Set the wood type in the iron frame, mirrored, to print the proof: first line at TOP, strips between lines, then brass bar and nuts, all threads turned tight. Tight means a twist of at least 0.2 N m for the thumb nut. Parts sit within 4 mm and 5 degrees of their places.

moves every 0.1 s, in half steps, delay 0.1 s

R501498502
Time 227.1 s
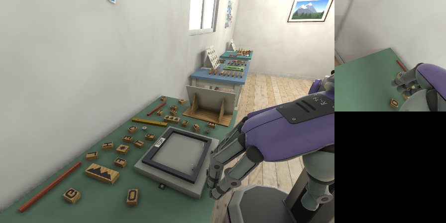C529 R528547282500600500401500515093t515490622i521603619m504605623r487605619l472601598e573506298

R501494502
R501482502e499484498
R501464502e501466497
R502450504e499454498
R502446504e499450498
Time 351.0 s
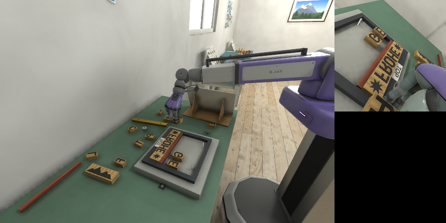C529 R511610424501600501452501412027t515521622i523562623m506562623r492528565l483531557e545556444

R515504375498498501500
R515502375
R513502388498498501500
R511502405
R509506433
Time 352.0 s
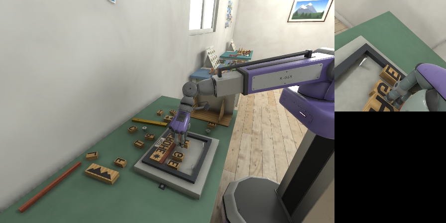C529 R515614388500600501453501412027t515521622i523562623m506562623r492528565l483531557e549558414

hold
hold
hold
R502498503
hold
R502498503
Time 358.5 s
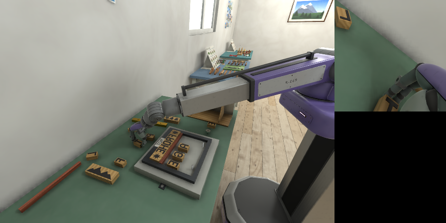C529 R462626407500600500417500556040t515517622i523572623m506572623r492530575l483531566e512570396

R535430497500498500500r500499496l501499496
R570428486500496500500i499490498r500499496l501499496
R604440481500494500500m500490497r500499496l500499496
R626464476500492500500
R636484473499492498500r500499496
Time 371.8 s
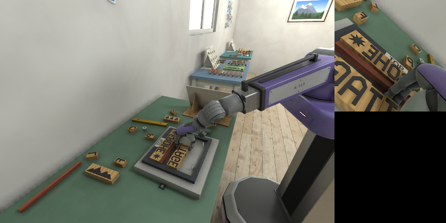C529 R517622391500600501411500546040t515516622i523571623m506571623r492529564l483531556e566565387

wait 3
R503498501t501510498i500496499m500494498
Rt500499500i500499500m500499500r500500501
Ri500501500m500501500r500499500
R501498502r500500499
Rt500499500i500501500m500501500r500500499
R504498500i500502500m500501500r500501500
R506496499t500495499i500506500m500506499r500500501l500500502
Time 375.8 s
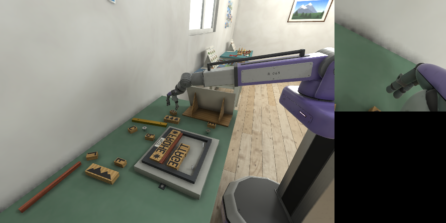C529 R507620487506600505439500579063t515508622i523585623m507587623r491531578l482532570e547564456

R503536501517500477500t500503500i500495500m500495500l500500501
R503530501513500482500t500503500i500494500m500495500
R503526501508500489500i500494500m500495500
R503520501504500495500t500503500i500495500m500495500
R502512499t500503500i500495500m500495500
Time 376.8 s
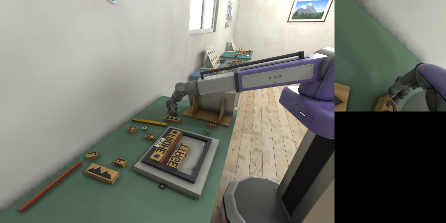C529 R508629488519597515439500580043t515515622i524572623m507573623r491531578l482532570e541573453

Rt500508499i500496499m500497499r500500499l501500500
Rt501516497i499491499m500495498r500499496l501499497
Rt501522495i499489498m499492497l502499496
Rt501520496r500499496
R502500499i499489498m499491497r500499496l502500496
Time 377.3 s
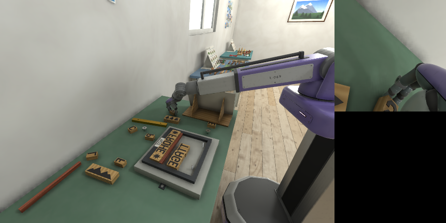C529 R508629488519597515439500579040t515517622i524571623m506572623r491530575l483531566e541573453

Rr500499496l501499496
Rm500491497r500499496l501499496
R502498499r500499496l501499496
Rr500499496l501500497
Rr500499496l501500497
R503492501t502520496r500499496
R503480501
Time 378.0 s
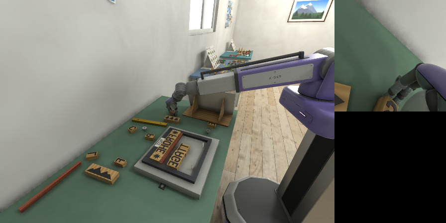C529 R508629487519597515439500580040t515516622i524571623m506571623r492529569l484530559e541572452

R500460500r500500496l500501499
R500444500
R503434501
R503430501
R503442501r500500497
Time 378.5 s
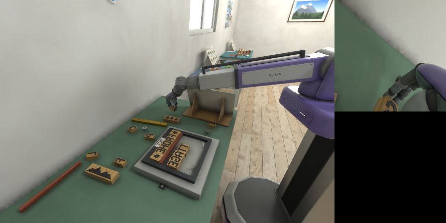C529 R508619487519597515439500579040t515516622i524571623m506571623r492528566l483531557e542564452

R500466500
hold
hold
R503498501
hold
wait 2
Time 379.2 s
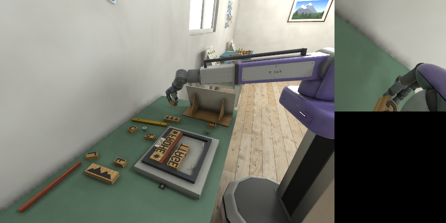C529 R508611487519597515439500579040t515516622i524571623m506571623r492528565l483531557e542557452

B501503500
B503508500
B505514500
B507520500
B509526500
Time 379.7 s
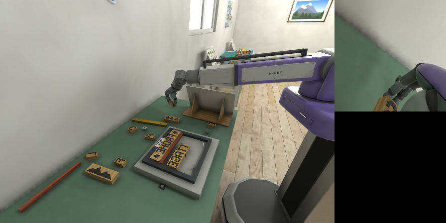C529 R506611482519597515439500579040t515516622i524571623m506571623r492528565l483531557e539557447

B510532500
B512537501
B514542501
B516547500
B518551500
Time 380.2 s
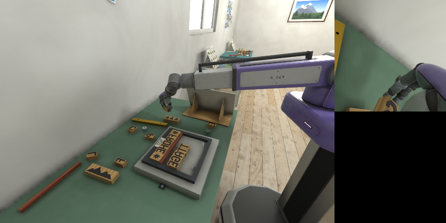C529 R496611463519597515439500579040t515516622i524571623m506571623r492528565l483531557e529557427

B519555501
B520559501
B521561500
B522564500
B523567500
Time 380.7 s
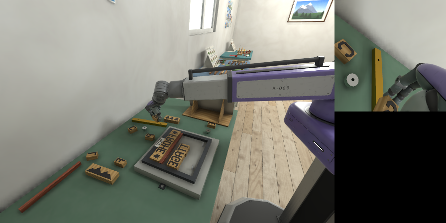C529 R480611432519597515439500579040t515516622i524571623m506571623r492528565l483531557e514557397

B523568501
B524570501
B524571501
B524570500
B524570500
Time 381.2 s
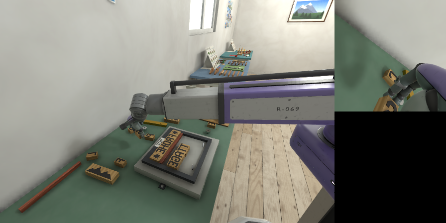C529 R463611400519597515439500579040t515516622i524571623m506571623r492528565l483531557e499557369

B524569501
B523568501
B522565500
B522563500
Rt503520496 B521560501
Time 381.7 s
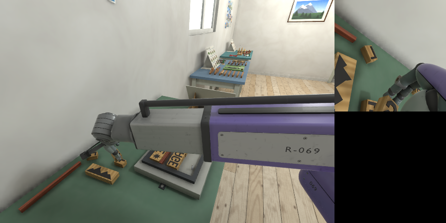C529 R444611363519597515439500579040t515516622i524571623m506571623r492528565l483531557e478557328

B520558501
B518554500
B517550500
B515545501
B514540501
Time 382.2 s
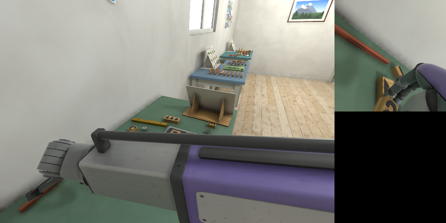C529 R430611336519597515439500579040t516516622i524571623m506571623r492528565l483531557e464557301

B512535500
B510530500
B508524500
B506518500
B504512500
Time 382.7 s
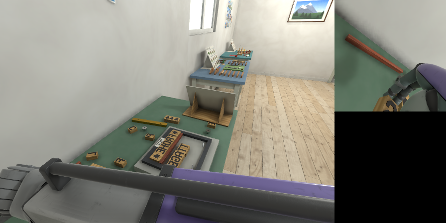C529 R423611321519597515439500579040t516516622i524571623m506571623r492528565l483531557e457557287

B502506500
hold
hold
hold
hold
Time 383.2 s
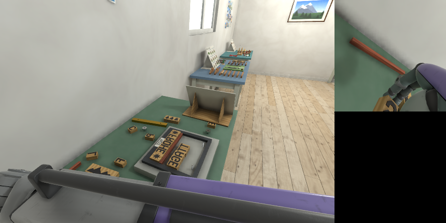C529 R422611320519597515439500579040t516516622i524571623m506571623r492528565l483531557e456557285

R506488503t501520495m500492498
R515478510500498500500
R531478524500496500500
R551484540500494500500
R574492557500492500500
R591496571500488500500
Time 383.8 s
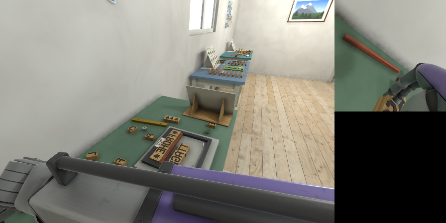C529 R430607326518597515436500577040t515517622i524571623m507572623r492528565l483531557e467554292

R599500578500488500500
R602502579500488500500
R602504579500488500500
R602504579502488499500
R602504579502488499500
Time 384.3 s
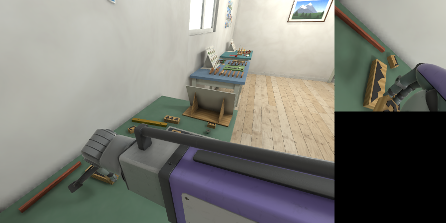C529 R455608346516597517428500569040t515517622i524571623m507572623r492528565l483531557e492554309

R602502579500488500500
R602502579500488500500
R602502579502488499500
R602504579502488499500
R600504580502488499500
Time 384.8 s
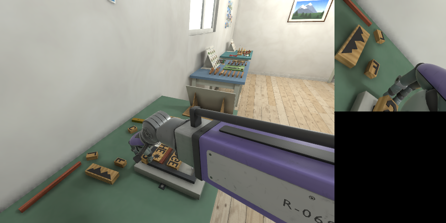C529 R481609367514597519420500561040t515517622i524571623m507572623r492528565l483531557e516555326

R600504580502488499500
R599504578500488500500
R601504577500488500500
R597506575501488497500
R583508564501490497500
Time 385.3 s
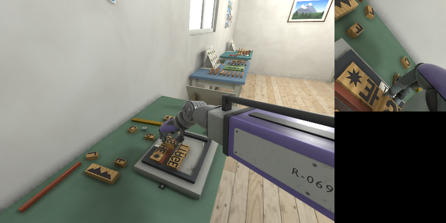C529 R507610388511597521414499551040t515517622i524571623m507572623r492528565l483531557e539556345

R563510550502492499500
R543512533
R529512520500498500500
R515508510499498498500
hold
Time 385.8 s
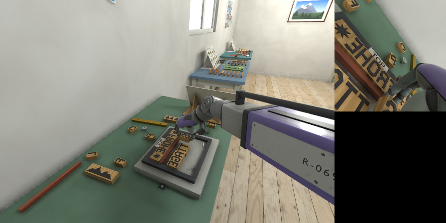C529 R520614398511597521412499547040t515517622i524571623m507572623r492528565l483531557e548559354

hold
hold
hold
R499498498
R496498497
hold
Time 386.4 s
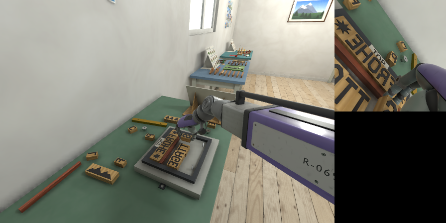C529 R520614398511597521411500546040t515517622i524571623m507572623r492528565l483531557e547559354

hold
hold
R502516495499500503500
R505532493499502503500
R503536494
R500528496
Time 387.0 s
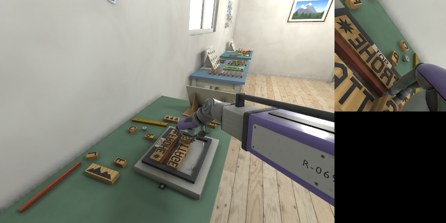C529 R520618397510597521412499547040t515517622i524571623m507572623r492528565l483531557e548563353

R497516495
R496508493
R497502495
R498502496
hold
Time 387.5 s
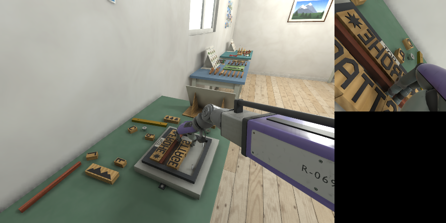C529 R520621396510597521412499547040t515517622i524571623m507572623r492528565l483531557e548566353

hold
R501498497t502515497i499492499m500493498l501500500
R501496497t501505500i500497500m500498500r500500499l501500500
Rt500499500i500501500m500501500r500500501l500500501
Rr500500501l500500501
Ri500501500m500501500r499500500
R502498499t500499500i500501500m500501500r500500499
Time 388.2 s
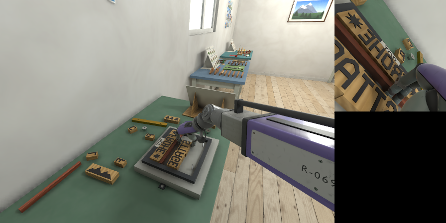C529 R520621396510597521412499547043t514515622i524573623m507574623r492528566l483531557e548565352

R504498498t500497500i500503500m500503500
R505496497t500493500i500508500m500508500r500500503l500500503
R504488495t500492500i500511500m500511500r499501505l500500505
R504478498t500491500i500512500m500512500r499501505l500499507
R509466509498500501500t500496500r500501503l500501508
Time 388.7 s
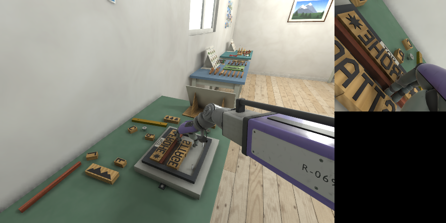C529 R521620396510597521412499547060t514508622i524583623m507583623r492529569l483531560e548565352

R520458523496500502500t501499500r500501503
R545466553493500504500r500501503l500501504
R566482580491500505500r500501503
R580494597489500506500t500501500r500501503l500501502
R585498602489500504500r500501503l500501502
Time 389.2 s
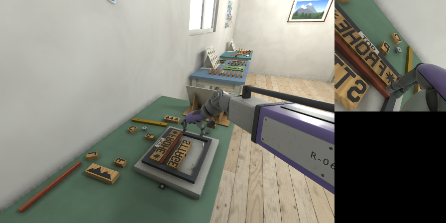C529 R533613411507599515412499547068t515506622i524589623m507589623r492531576l482531567e560558369

R588498603489502504500l500501502
R588498603489502506500l500501503
R587500601488502507500
R583500598489500506500
R570504583491500505500
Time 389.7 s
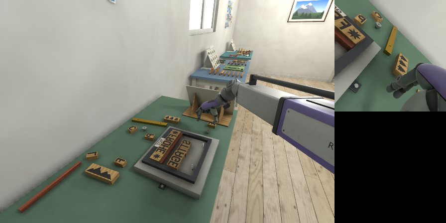C529 R555613437501600503412499547068t515506622i524589623m507589623r492531578l482532570e581559401

R555508563494500501500
R534516541496502500500
R519520522498502501500
R507514508
hold
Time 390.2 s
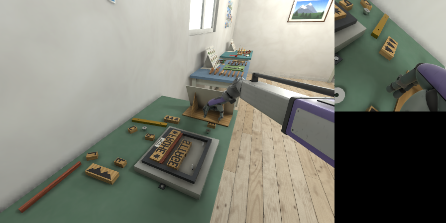C529 R564617448500600499412500548068t515506622i524589623m507589623r492531578l482532570e589563413

hold
hold
R498516496t500503500i500499500m500497499
R496532497t500505500i500497500m500496499
R496538497i500496500m500495500
R497532499i500495500m500495500
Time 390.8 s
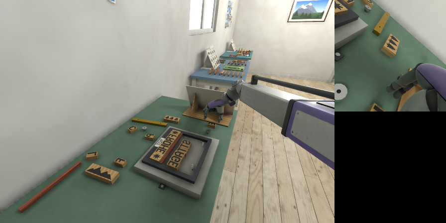C529 R564621447500600500412500548062t515509622i524587623m507586623r492531578l482532570e588568413

R498528496t500502500i500495500m500495500
R499524498t500502500i500495500m500495500
R499518498t500502500i500495500m500495500
R499512498t500503500i500495500m500495500
R499506498t500503500i500495500m500495500
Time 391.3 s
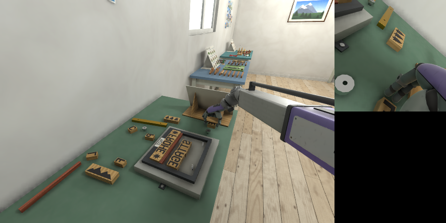C529 R564628447500600500412500548051t515513622i524579623m507578623r492531578l482532570e588573413

R499502498t500504500i500495500m500495500
Rt500504500i500495500m500495500
Ri500494500m500495500
Rt500499500i500494500m499500500
Rt500507499i500497500m500497499r500500499
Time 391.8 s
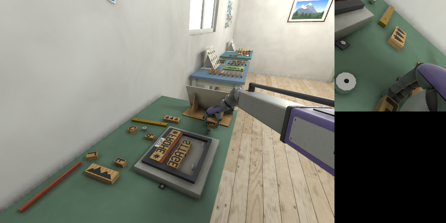C529 R564629447500600500412500548042t515515622i524572623m507573623r492531578l482532570e588573413

Rt501515497i499495499m500495498r500499496l501499497
R499492498t501522495i499493498m500491497
R499480498t502520495i499492498r500499496l502499496
R496462493t501520496i499489498m499489497r500499496l502500496
R492446489r500499496l502500496
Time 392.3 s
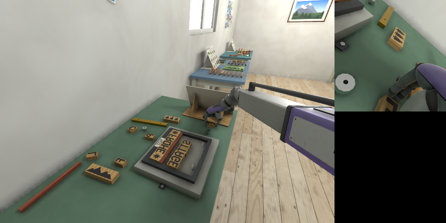C529 R564627447500600500412500548040t515517622i524572623m507572623r492530575l483531566e588570412

R477434474r500499496l501499496
R454432452r500499496l500499496
R433444432500498500500
R421464418t502520495r500499496l500500497
R416484412r500499496l501500497
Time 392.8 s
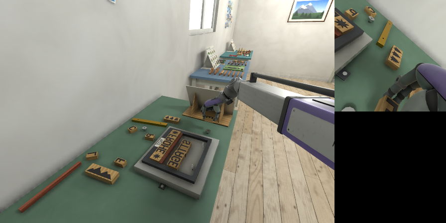C529 R553612436500600500412500547040t515517622i524571623m506572623r492529569l483530560e577558399

R415494410500498500500
R417498411r500500496l500501498
R418500412
R426504422
R440506435
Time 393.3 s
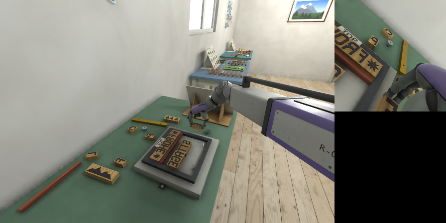C529 R532611414500600500412500547040t515517622i524572623m506572623r492528565l483531556e560557377

R456508453498498501500
R471512468
R483510482
hold
hold
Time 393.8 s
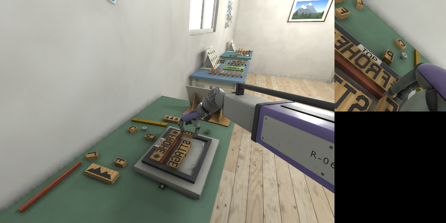C529 R523614404500600500411500546040t515517622i524572623m506572623r492528565l483531556e554559371

hold
R503516496502500499500
R504532495
R503536496
R501528497
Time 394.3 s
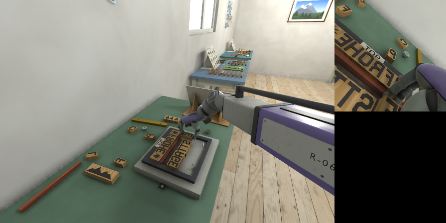C529 R524618404500600500411500546040t515517622i524572623m506572623r492528565l483531556e554563370

R499516494
R495506491
R496502493
R498502496
hold
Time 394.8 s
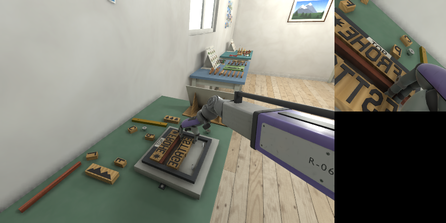C529 R523622403500600500411500546040t515517622i524572623m506572623r492528565l483531556e554566369

hold
Rt501510499i499495500m500495499
R502498499t500501500i500501500m500501500r500500499
R500498500t500499500r500500499
Rr500500501
R499498498t500499500i500501500m500501500r500500501
R501498497r499500500
R503498496t500495500i500505500m500505500r499500500
R504496498t500493500i500510500m500510500r500500503l499501504
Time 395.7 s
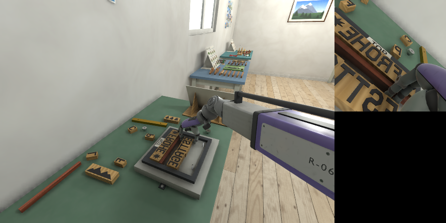C529 R523622403500600500411500546045t515514622i524574623m506574623r492528565l483531556e554566369

R504488498t500491500i500513500m500513500r500502506l500500506
R500478496i500511500m500511500r500502508l500500507
R486466492t500498500r500501506l500500510
R468460488r500500505
R433468477r499501503
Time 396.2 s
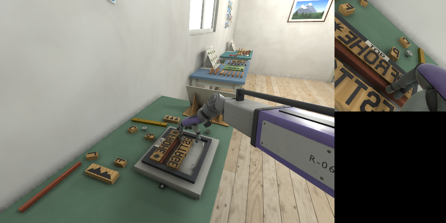C529 R522616402500600501411500546068t515505622i524589623m506589623r492530574l482531566e552560367

R400480468499498498500r499501502
R380490458500496500500r499501502l500501502
R374494457500496500500
R374498457
R372500458501496502500
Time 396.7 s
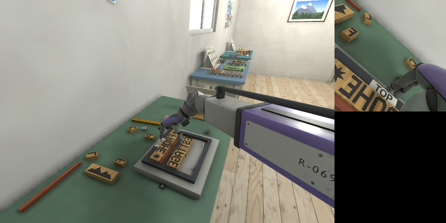C529 R495613393502600500410502544068t515506622i524589623m506589623r491531578l482532570e527558360

R372500458
R372500458499496503500
R375500459499496503500
R381502460
R397506465501498502500
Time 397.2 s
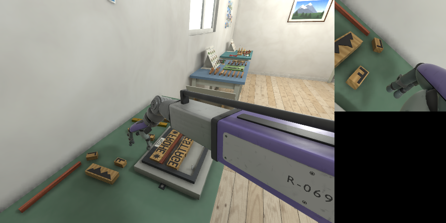C529 R462613382501600500409501541068t515506622i524589623m506589623r491531578l482532570e500559353

R418510471
R444516480499498503500
R466518489
R485512494
hold
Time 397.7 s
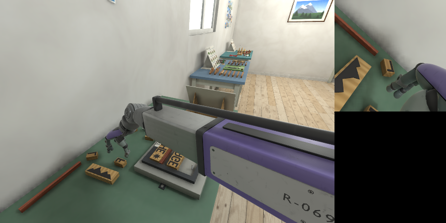C529 R446617376501600500408501540068t515506622i524589623m506589623r491531578l482532570e488562350

hold
hold
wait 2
R503498501
R504498500
hold
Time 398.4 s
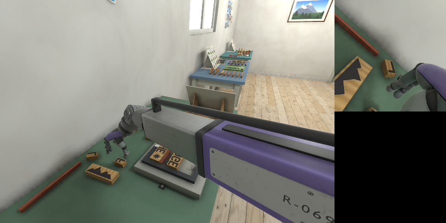C529 R446617376500600500408500540068t515506622i524589623m506589623r491531578l482532570e489562350

hold
hold
R502514499t500504500i500498500m500497500
R504530498t500505500i500497500m500495500
R504538498i500496500
R504534498t500503500i500495500m500495500
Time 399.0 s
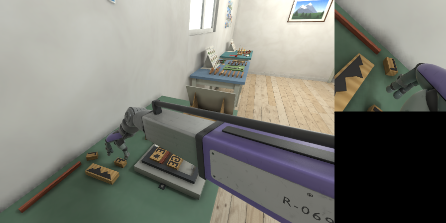C529 R446621376500600500408500540062t515509622i524587623m506586623r491531578l482532570e489567350

R502530499i500495500m500495500
R502524499t500502500i500495500m500495500
R502516499t499502500i500495500m500495500
R501510497t499503500i500495500m500495500
R499506498t500503500i500495500m500495500
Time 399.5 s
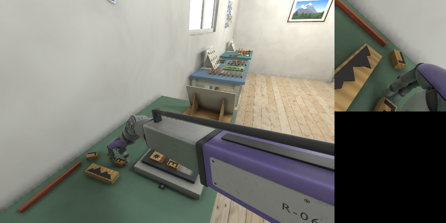C529 R446628376500600500408500540051t515513622i524579623m506579623r491531578l482532570e489572350

R500504500t500504500i500495500m500495500
Rt500504500i500495500m500495500
Ri500495500m500495500
Rt500499500i500497500m501500500
Rt500507499m500497499r500500499l501500500
